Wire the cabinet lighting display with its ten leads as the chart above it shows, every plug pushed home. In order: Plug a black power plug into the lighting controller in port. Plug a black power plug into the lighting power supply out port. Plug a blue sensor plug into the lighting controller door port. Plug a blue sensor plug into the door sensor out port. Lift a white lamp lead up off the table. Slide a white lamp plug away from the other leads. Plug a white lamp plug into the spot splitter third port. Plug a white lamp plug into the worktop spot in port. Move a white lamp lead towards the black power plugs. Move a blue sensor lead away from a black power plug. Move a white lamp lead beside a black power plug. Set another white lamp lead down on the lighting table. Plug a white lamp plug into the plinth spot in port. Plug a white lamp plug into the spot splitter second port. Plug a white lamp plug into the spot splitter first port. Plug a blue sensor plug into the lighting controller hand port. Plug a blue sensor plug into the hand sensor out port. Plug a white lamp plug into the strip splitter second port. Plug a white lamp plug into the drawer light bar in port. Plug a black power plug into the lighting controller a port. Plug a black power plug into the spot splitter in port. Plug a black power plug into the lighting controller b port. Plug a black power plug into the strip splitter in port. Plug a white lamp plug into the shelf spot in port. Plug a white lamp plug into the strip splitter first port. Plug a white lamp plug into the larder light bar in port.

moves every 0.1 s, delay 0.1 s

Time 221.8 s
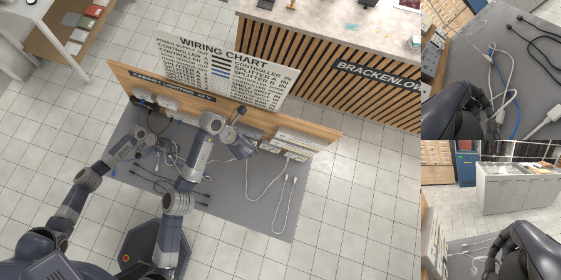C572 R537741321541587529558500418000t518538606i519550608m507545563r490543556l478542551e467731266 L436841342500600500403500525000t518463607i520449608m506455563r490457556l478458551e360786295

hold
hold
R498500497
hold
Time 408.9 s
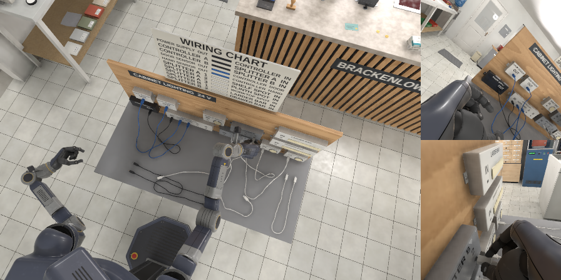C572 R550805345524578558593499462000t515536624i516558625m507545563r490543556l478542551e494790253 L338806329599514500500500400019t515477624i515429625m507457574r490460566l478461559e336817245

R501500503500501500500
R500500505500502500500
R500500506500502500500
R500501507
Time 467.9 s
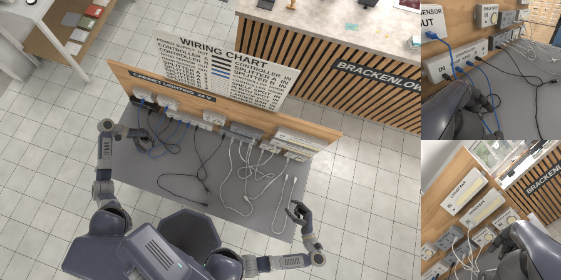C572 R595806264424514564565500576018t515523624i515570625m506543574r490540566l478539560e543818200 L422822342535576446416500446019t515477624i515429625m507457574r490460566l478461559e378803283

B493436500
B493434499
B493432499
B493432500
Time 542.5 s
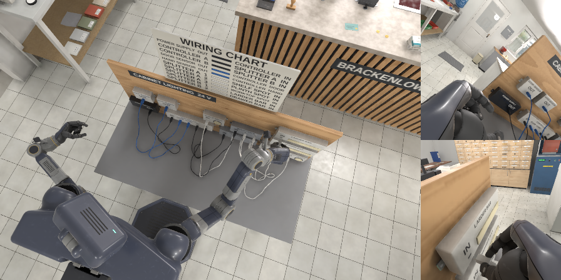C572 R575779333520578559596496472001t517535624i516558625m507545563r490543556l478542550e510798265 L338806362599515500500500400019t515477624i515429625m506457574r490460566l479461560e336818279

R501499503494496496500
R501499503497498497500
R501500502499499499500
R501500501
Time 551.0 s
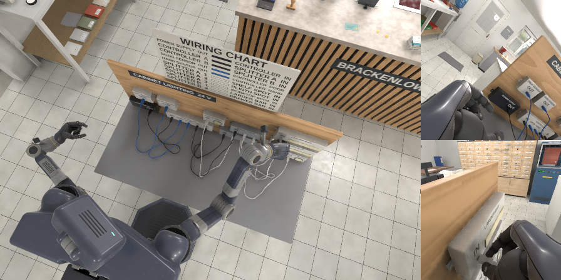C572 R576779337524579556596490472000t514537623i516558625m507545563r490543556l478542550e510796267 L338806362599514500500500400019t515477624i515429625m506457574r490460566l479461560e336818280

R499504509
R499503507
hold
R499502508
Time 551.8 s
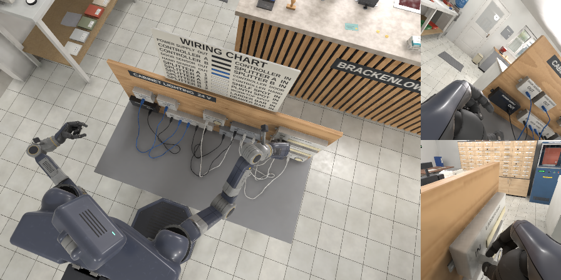C572 R576779338524579556596490473000t514537623i516558625m507545563r490543556l478542550e510796267 L338806362599514500500500400019t515477624i515429625m506457574r490460566l479461560e336818280

R501500500t500508498i501492498
R500499499t500499500i500501500
R500499499t500498500i499502500
R500499497t500501499i500499499
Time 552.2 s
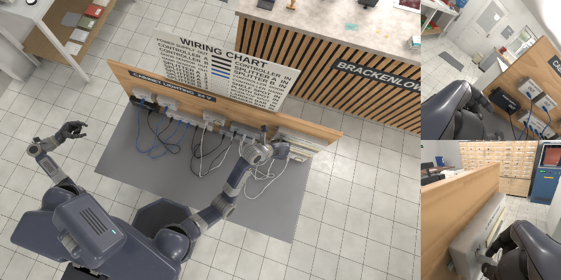C572 R576779338524579556596490473003t514535624i516560625m507545563r490543556l478542550e510797267 L338806363599515501501500400019t515477624i515429625m506457574r490460566l479461560e336818279

R496493488t500500499i500500499
R493489477501499500500t500494500i499505500m500500501r500499501l500500501
R490492470504494500500t500488500i499512500m500498504r500498504l500498503
R490499468507489500500t501489501i499509501m500497505r500499503l501497504
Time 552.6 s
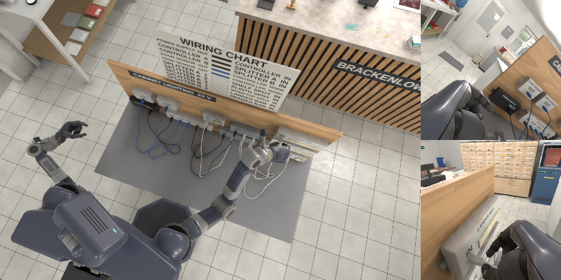C572 R574776330522577560597491477010t514530623i515565625m507545564r490542557l478541551e510800263 L338806363599514500500500400019t515477624i515429625m506457574r490460566l479461560e336818279

R490506470509486500500m499500505r500498506l500499504e489524470
R489511474510484500500t501498501m499500506r500499504l500499503e485525469
R488514476511484501500m500501506r500500504l500500502e481524472
R488515477511484501500m500500505r500500503l501500502
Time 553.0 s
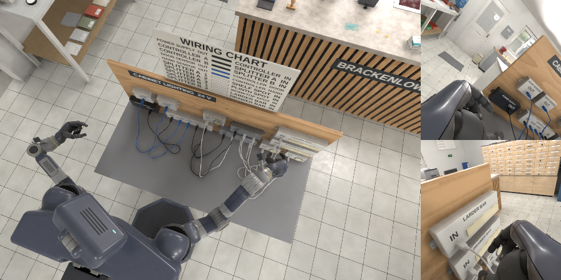C572 R568780319506568574600493498019t515523624i515571625m506543571r490541563l478539556e503811250 L338806362599515500500500400019t515477624i515429625m506457574r490460566l479461560e336818279

R488515477510484502500l501500502
R488515478510484503500r500500502
R489516479511484503500r500500502l500500502
R489517479510484504500l500500502
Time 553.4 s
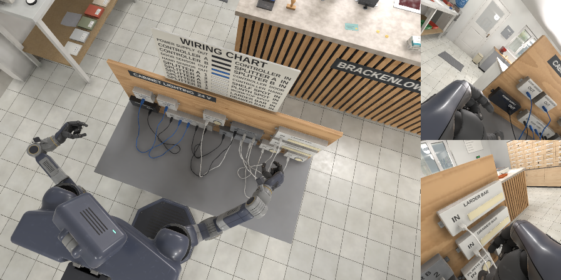C572 R562786310486555582598494521018t515523624i515570625m506543574r490541565l479539558e494817241 L338806362599515500500500400019t515477624i515429625m506457574r490460566l479461560e336818279

R488517479510484505500
R488517480510483505500
R488518480509483505500
R488518480509484506500
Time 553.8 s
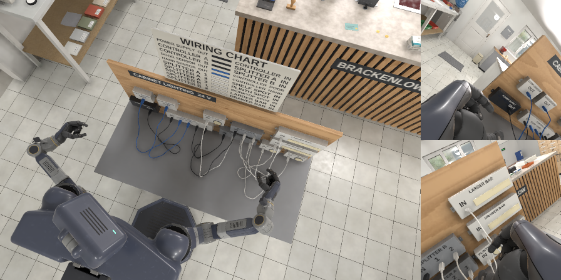C572 R556794301462541583590497543018t515523624i515570625m506543574r490541566l479539559e490820237 L338806362599515500500500400019t515477624i515429625m506457574r490460566l479461560e336818280

R488517481509484507500
R489517481508484507500
R489517481508484507500
R488517481507484508500
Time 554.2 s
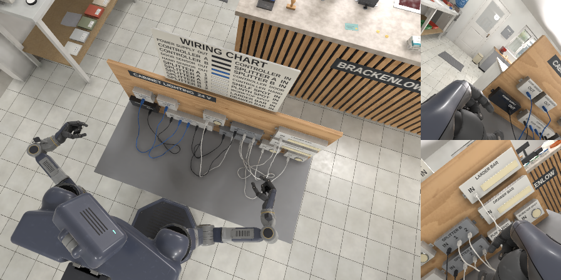C572 R550801293439525575577498563018t515523624i515570625m506543574r490541566l479539559e490820236 L338806362599515500500500400019t515477624i515429625m506457574r490460566l479461560e336818280

R489516483506485508500
R490514486505487506500
R494508491503492503500
hold
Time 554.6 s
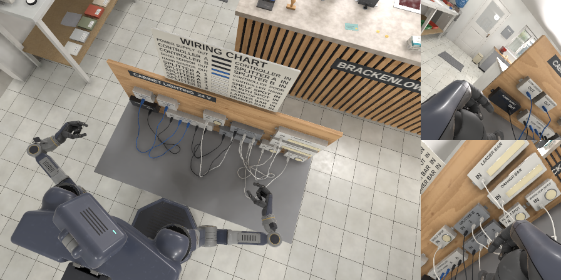C572 R546806287425514565565499576018t515523624i515570625m506543574r490541566l479539559e492819235 L338806362599515500500500400019t515477624i515429625m506457574r490460566l479461560e336818280

hold
hold
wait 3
R499500500
hold
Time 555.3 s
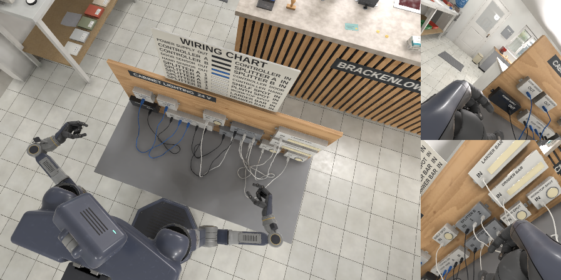C572 R545806287424514564565499576018t515523624i515570625m506543574r490541566l479539559e493819235 L338806362599515500500500400019t515477624i515429625m506457574r490460566l479461560e336818279

hold
hold
hold
hold
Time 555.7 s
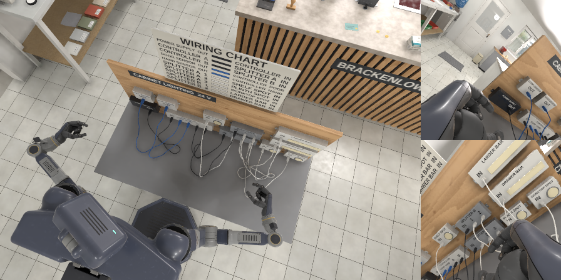C572 R545806287424514564565499576018t515523624i515570625m506543574r490541566l479539559e493819235 L338806362599515500500500400019t515477624i515429625m506457574r490460566l479461560e336818279

hold
hold
hold
hold
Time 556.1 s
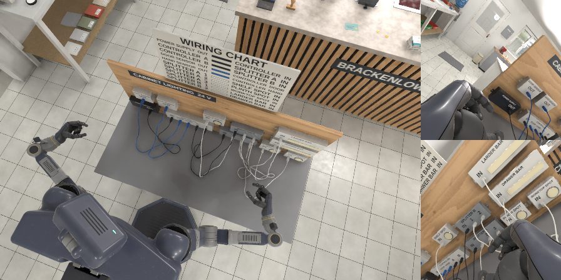C572 R545806287424514564565499576018t515523624i515570625m506543574r490541566l479539559e493819235 L338806362599515500500500400019t515477624i515429625m506457574r490460566l479461560e336818280

done
